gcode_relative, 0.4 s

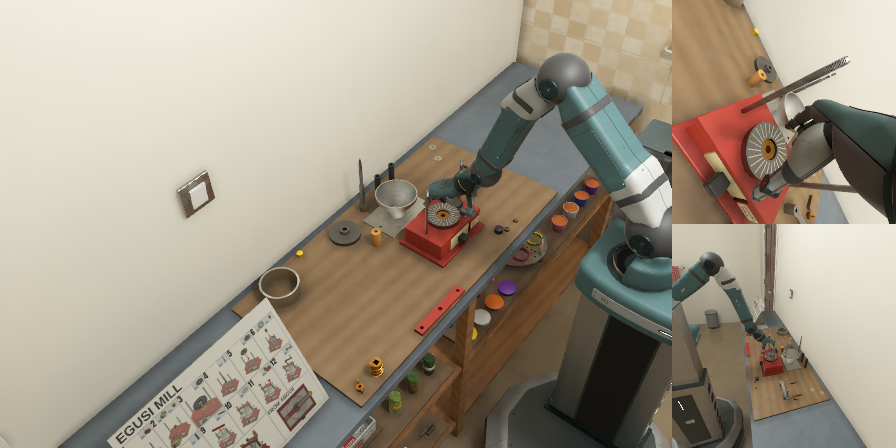R -1 -524 124, -26 -6 -96, 23 -97 0, 69, tips 16 -12 123, 15 101 125, 6 44 75. Base. Camera 1074 188 1378, -48 -51 -71, -67 74 -8

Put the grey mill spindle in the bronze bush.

G91 G1 X44.7 Y66.1 Z17.2 A-0.4 B-4.2 C-0.7 S40.6
M100 (thumb) -0.1 20.8 1.2
M100 (index) 0.0 -15.4 1.2
